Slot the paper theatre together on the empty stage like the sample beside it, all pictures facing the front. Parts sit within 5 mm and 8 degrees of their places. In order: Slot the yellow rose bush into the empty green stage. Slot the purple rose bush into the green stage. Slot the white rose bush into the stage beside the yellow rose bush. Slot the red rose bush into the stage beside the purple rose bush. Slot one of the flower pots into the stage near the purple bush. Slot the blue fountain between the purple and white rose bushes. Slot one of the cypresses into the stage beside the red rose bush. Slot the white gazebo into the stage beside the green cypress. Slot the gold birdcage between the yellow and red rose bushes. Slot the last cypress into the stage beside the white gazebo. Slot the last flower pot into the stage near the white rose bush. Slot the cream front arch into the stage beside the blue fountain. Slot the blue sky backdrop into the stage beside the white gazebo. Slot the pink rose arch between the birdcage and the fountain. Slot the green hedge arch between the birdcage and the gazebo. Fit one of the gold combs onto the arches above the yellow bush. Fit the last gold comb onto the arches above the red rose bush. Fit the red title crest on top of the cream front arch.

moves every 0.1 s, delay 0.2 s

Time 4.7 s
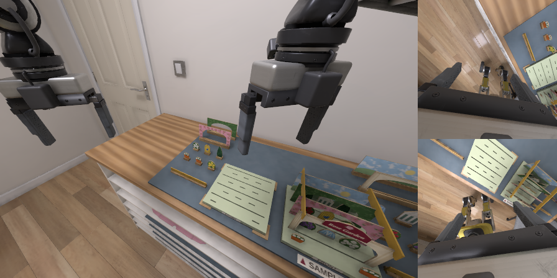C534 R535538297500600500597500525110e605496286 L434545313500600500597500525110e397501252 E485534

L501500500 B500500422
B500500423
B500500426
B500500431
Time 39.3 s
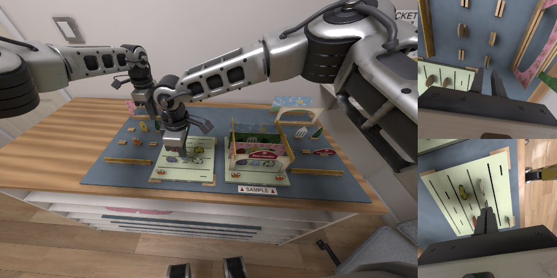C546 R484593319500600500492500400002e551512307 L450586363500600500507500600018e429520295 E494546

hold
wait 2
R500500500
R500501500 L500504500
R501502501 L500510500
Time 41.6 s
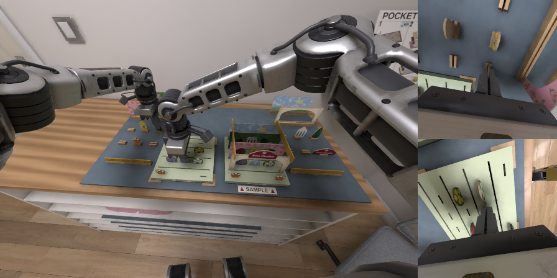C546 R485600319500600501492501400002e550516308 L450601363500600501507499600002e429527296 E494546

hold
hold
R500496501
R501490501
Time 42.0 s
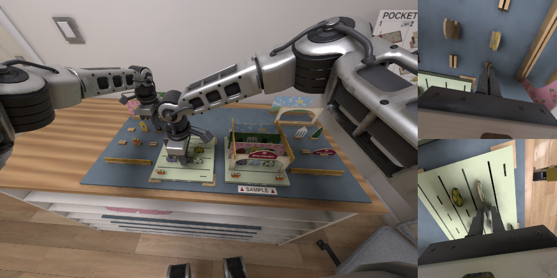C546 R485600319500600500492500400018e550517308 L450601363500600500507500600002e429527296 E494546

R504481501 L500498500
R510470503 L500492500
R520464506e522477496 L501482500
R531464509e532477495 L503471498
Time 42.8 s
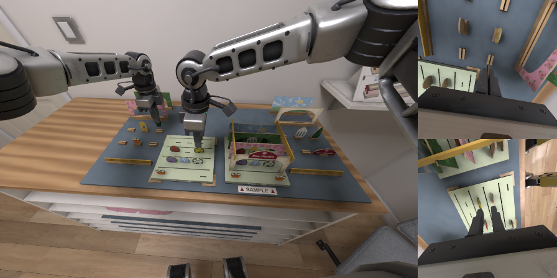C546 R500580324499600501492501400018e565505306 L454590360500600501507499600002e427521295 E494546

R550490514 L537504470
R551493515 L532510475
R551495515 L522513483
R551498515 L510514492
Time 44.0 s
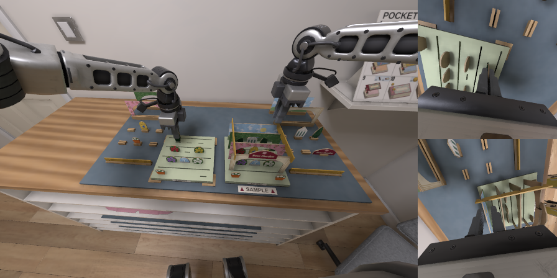C546 R566573343500600500493500400018e610509287 L475595344500600500507500600002e428516294 E494546

R550508515e508505493
R550511514
R544516513
R535523510
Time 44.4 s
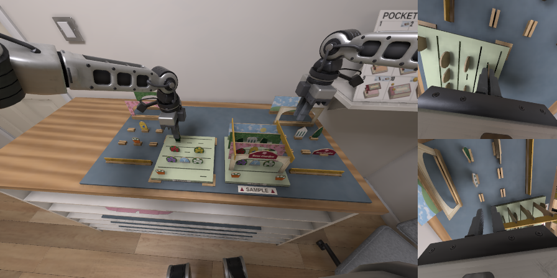C546 R588576349500600500493500400018e615513283 L475595344500600500507500600002e428516294 E494546

R522524507
R510519503
R502512501
hold
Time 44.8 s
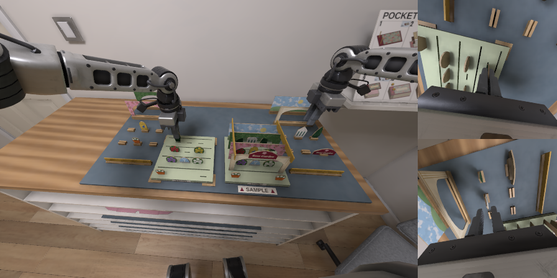C546 R601586353500600500493500400018e617517283 L475595344500600500507500600002e428516294 E494546

R499501500
hold
hold
R499506500 L500501500
R499513500 L499502500
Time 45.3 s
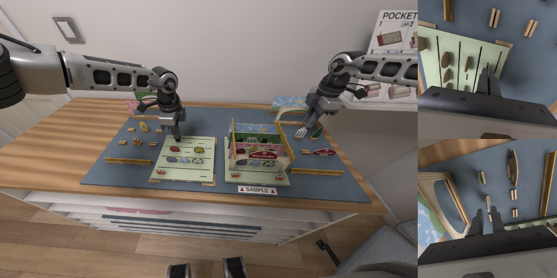C546 R602588353500600500493500400018e617519283 L475595344500600500507500600002e428516294 E494546

R500522500 L499504500
R500527500 L500506500
R500524499 L500507500
R500516500500500500482 L500507500
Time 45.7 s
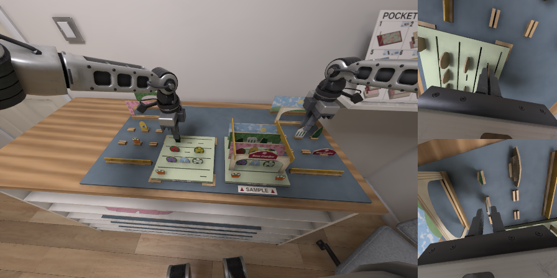C546 R601593353500600500493500400018e616521284 L475596344500600500507500600002e428516295 E494546

R500508500 L500507500
L500508500
hold
hold
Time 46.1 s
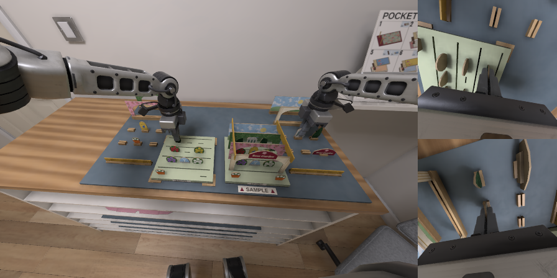C546 R601600353500600500493500400003e616524286 L475599344500600500507499600002e428518295 E494546

hold
hold
L500503500500500500516
hold
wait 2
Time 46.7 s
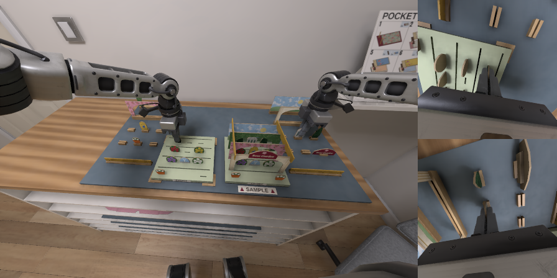C546 R601600353500600500493500400002e616524286 L475600344500600501507499600002e428518295 E494546

R500498500 L500496500
R500492500 L500491500
R499480500 L500482500
R497467499 L500471500e499482496
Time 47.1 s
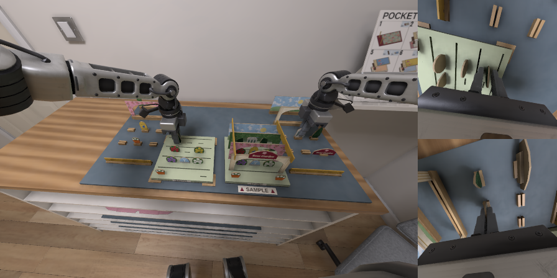C546 R601600353500600500493500400002e616523285 L475600344500600500507499600018e428518295 E494546

R490459499e500482496 L494465503
R481456498e497480499 L483465508
R470458498e494482502 L471474515
R462464497e491483505 L461488520
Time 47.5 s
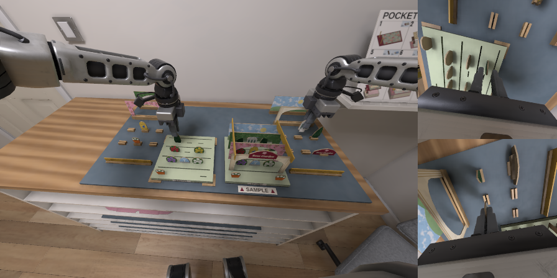C546 R598585352500600500493500400002e616516284 L473587345500600501507499600018e425511292 E494546

R456472497 L457498522
R453479496 L455502522
R450484496 L456503522
R449487496 L456504523
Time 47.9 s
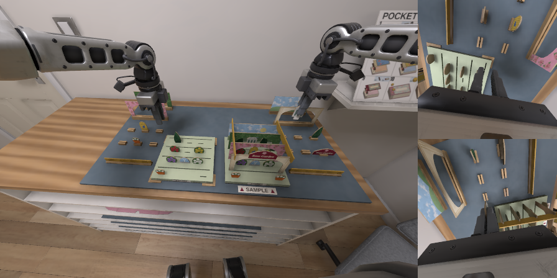C546 R584572351500600500493500400002e613511285 L458582352501600500507499600018e422512291 E494546

R448491496e476488515 L460509520
R447495495 L467514517
R447497495 L478516511500500501500
R448498495 L491515505
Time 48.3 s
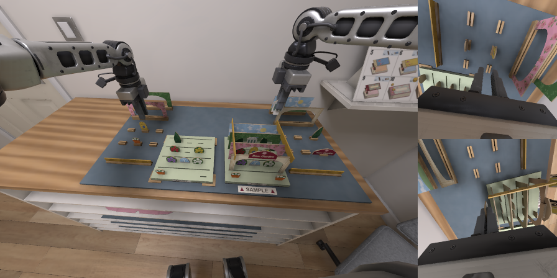C546 R559566349500600500493500400002e601505293 L438585362501600500507500600018e422520293 E494546

R448500496 L499511502
R447501496e464495515
R447503496e462495513
R448505495
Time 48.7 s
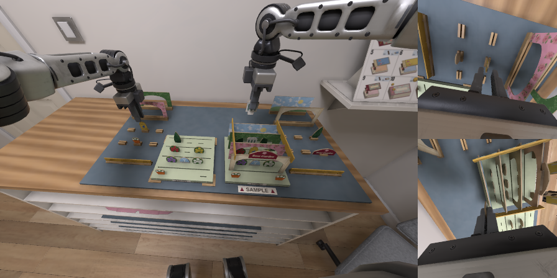C546 R536565347500600500493500400002e587503300 L434591364500600500507500600018e423524294 E494546

R448508495
R449510496
R450514496
R451519496
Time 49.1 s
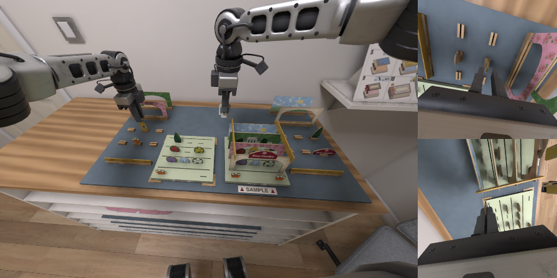C546 R516567345500600500493500400002e574503304 L434590364500600500507500600018e423524294 E494546

R455526496
R461534497
R472539498
R483541499
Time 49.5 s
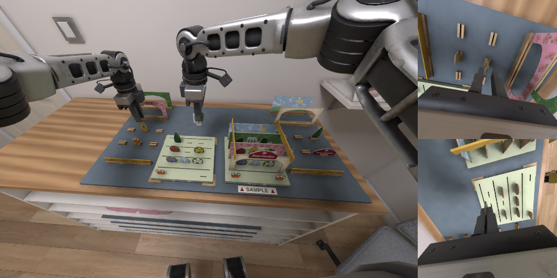C546 R495575344500600500493500400002e555509307 L434590364500600500507500600018e423524294 E494546

R492534499
R498524500
R500513500
hold
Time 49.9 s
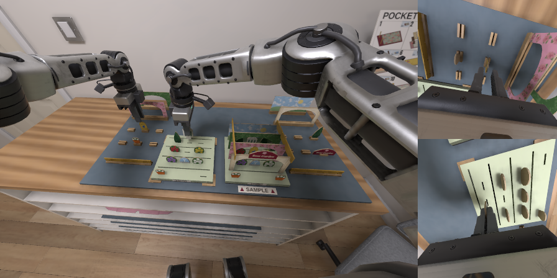C546 R486592343500600500493500400002e546519308 L434590364500600500507500600018e423524294 E494546

hold
hold
hold
R500501500 L500505500
R501502500 L500510500
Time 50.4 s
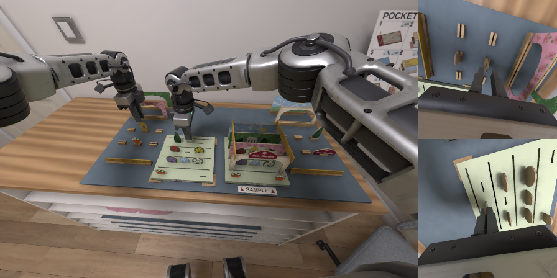C546 R486595343500600500493500400002e546521308 L434590364500600500507500600018e423524294 E494546

R501504501 L500518500
R500505501 L500523500
R499507500 L500520500
R500508499 L500513500500500500482
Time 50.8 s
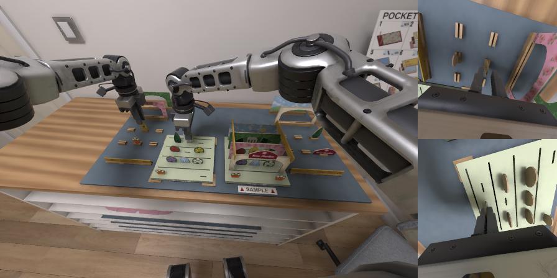C546 R486596343500600500493500400002e546521308 L434595364500600500507500600018e423526294 E494546

R500508500e500501499 L500506500
R500507500e497502500
R500504500e498501500
hold
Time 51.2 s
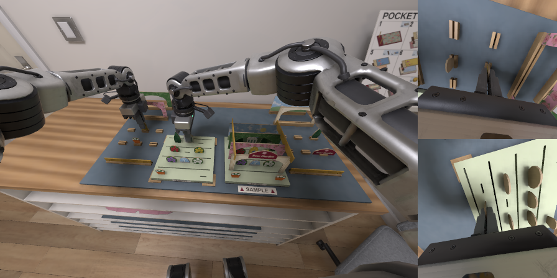C546 R486599343500600500493500400002e545523308 L434601364500600500507500600002e424530295 E494546

hold
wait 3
R500502500500500500516
hold
hold
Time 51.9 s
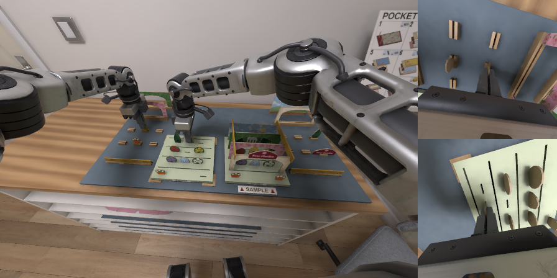C546 R486599343500600500493500400002e545523308 L434601364500600500507500600002e424529295 E494546

hold
R500497500
R501491500
R503481501 L500498500
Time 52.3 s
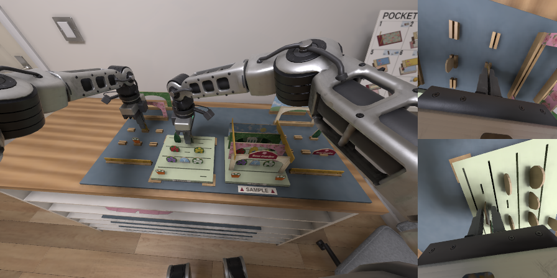C546 R486600343500600500493500400018e545523308 L434601364500600500507500600002e424529295 E494546

R508469501 L500492500
R517462501 L501482499
R528462502 L504470498
R538468502 L513468492
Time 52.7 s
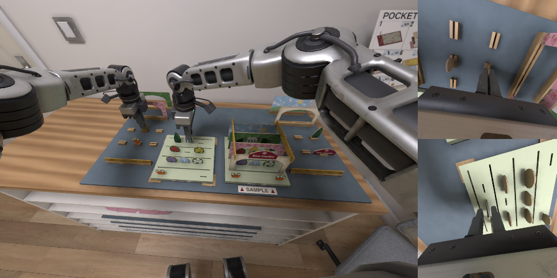C546 R489590343500600501493501400018e551515308 L434599364500600500507500600002e423527294 E494546

R545476503 L527475483
R549483503 L537486476e491476492
R552489504 L541494473e496481495
R553495504 L543499472e500485496
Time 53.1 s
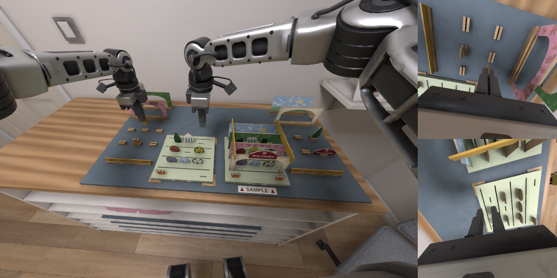C546 R506577344500600501493501400018e568508306 L442587359500600501507499600002e419517291 E494546

R553498504e540496488 L543501472
R552499503 L543500472
R552500503 L543500472
R552500504 L543501472
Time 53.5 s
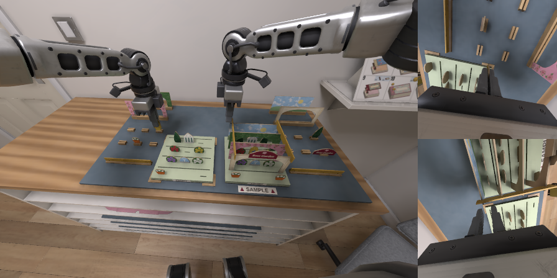C546 R529575346500600501493501400018e587506301 L460586347500600500507500600002e421511290 E494546

R553500504 L543502473
R553500503 L537508476
R553500504e527503482 L528518482
R552500504 L517522489
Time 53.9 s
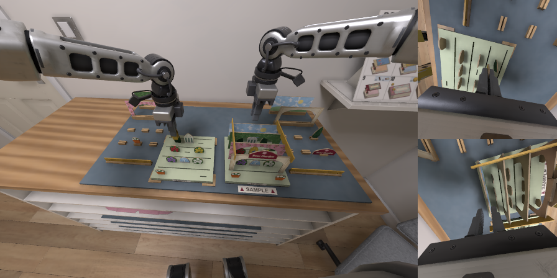C546 R549575347500600500493500400018e598508296 L477587336500600500507500600002e425509292 E494546

R551500504 L507519495
R552501503 L501511500
R553502504 L499505501
R553503504
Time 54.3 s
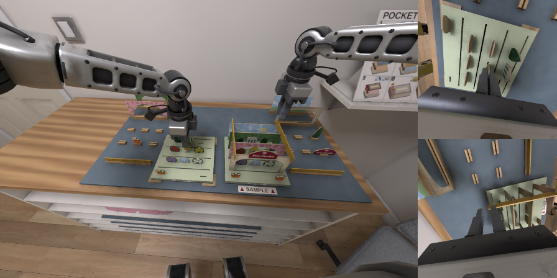C546 R574575349499600500493500400018e612511286 L485595331500600500507500600002e430512294 E494546

R552504503e512505488 L500500500
R552505503
R551507504
R547512503
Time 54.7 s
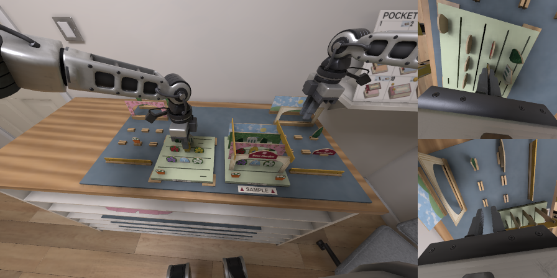C546 R597576350500600500493500400018e618514281 L485596331500600500507500600002e430512294 E494546

R539518503
R527520502
R512517501
R502511500
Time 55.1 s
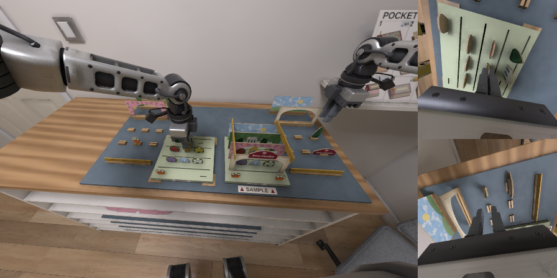C546 R615581351499600500493500400018e619518280 L485596331500600500507500600002e430512294 E494546

R499505500
hold
hold
hold
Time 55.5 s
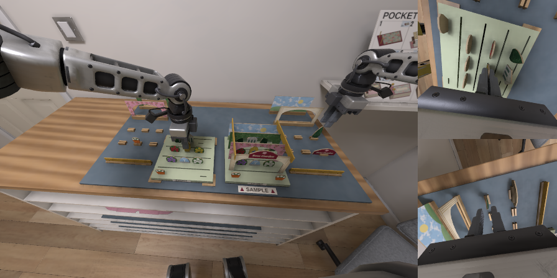C546 R618586351500600500493500400018e619520280 L485596331500600500507500600002e430512294 E494546

hold
hold
R499499501
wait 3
R501507500 L500501500
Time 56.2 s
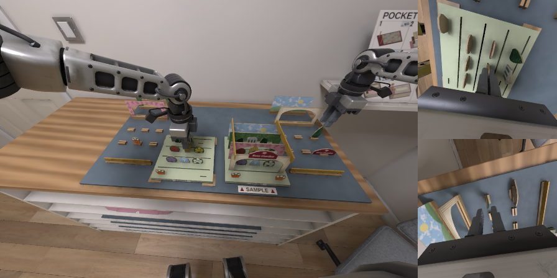C546 R617586352500600500493500400018e619520280 L485596331500600500507500600002e430512294 E494546

R501515500 L500502500
R500525499 L500504500
R500530499 L500505500
R500527499 L500507500
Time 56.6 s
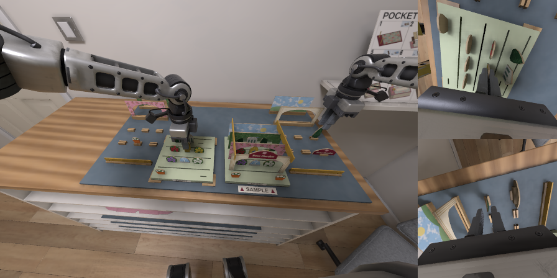C546 R618590352500600500493500400018e619521281 L485596331500600500507500600002e430512294 E494546

R500518500500500500482 L500508500
R500509500 L500508500
R500503500 L500507500
hold
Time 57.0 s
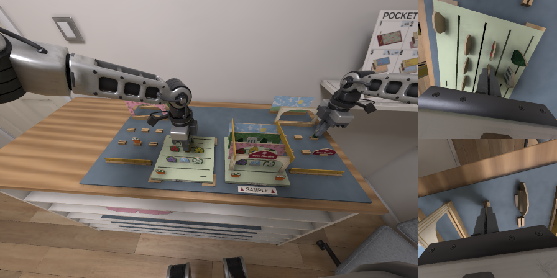C546 R618600352500600500493500400003e618525282 L485599331500600500507500600002e430514295 E494546

hold
L500503500500500500516
hold
hold
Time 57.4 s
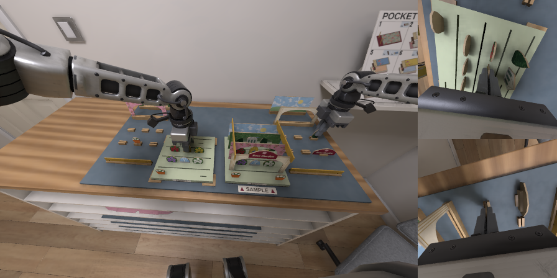C546 R618600352500600500493500400002e618525283 L485600331500600500507500600016e431515295 E494546

hold
R500502500 L501498501
R500496500e499494501 L500494501
R499488500 L499488501
R497472500 L494477501e495485495
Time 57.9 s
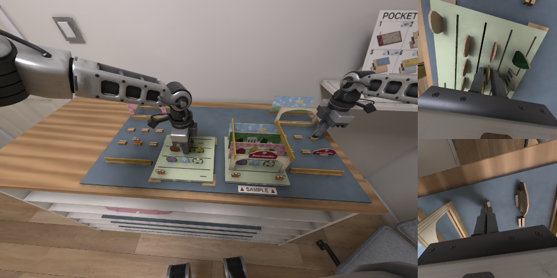C546 R618600352500600500493500400002e618524282 L485600331500600500507500600018e430514295 E494546

R495460499 L487471503
R485456498 L473478507
R473457498 L459490510
R461463498 L452498512
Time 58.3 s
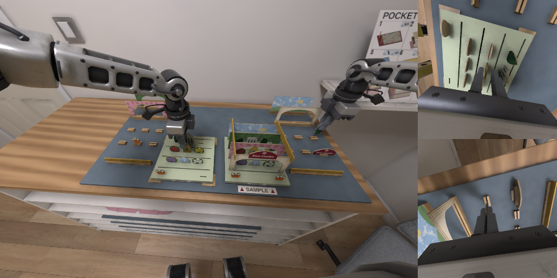C546 R616587351500600500493500400002e619518280 L481590332500600501507499600018e425509292 E494546

R454471497 L451500512
R451478496 L451501512
R449483496e488486508 L451501512e478503488
R447487495e486486511 L451502512e481504489
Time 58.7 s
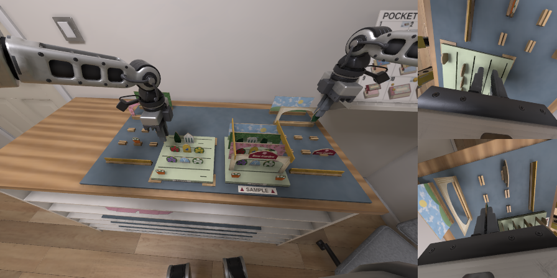C546 R601573350500600500493500400002e618514280 L463589337500600500507500600018e416510288 E494546

R447490495e484488513 L453502512e483506490
R446492496e481490515 L458506511e487508493
R446494496e478490516 L465509509
R446496496e476492517 L480511505
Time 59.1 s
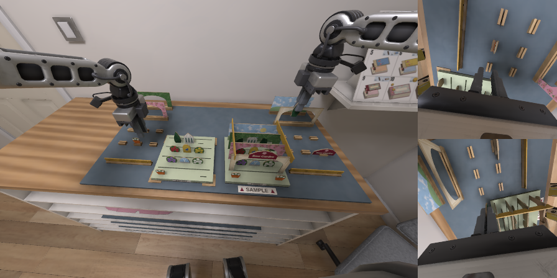C546 R576567348501600500493500400002e610507287 L440590343500600500507500600018e406514282 E494546

R446497496e473491517 L494511501
R446499495 L500507500
R446499496
R446501496
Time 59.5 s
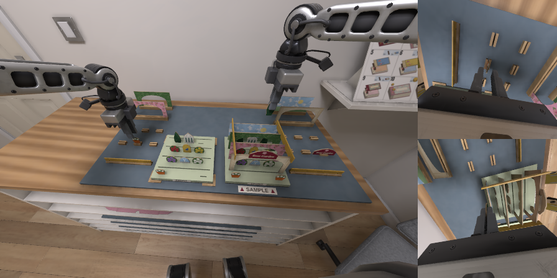C546 R555565347500600500493500400002e601504292 L432594344500600500507500600018e404516282 E494546

R446503496
R446506495
R447510496e459500513
R449516496
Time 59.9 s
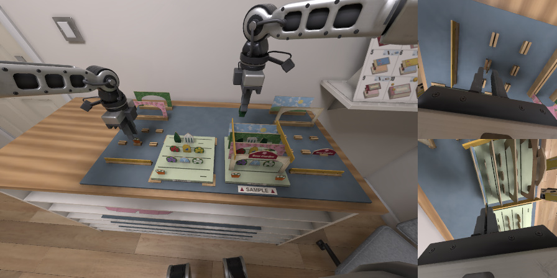C546 R531565345501600500493500400002e587502300 L433595344500600500507500600018e404516282 E494546

R452522496
R458531497
R466539498
R478543499
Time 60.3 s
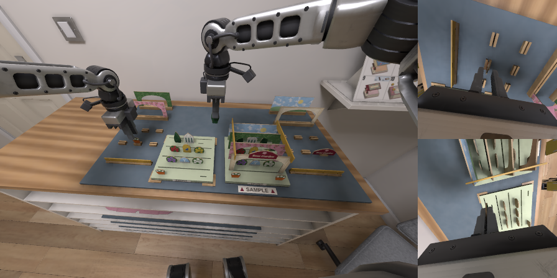C546 R507574343500600500493500400002e565507306 L433595344500600500507500600018e404516282 E494546

R488542499
R496531500
R499519500
R500509500
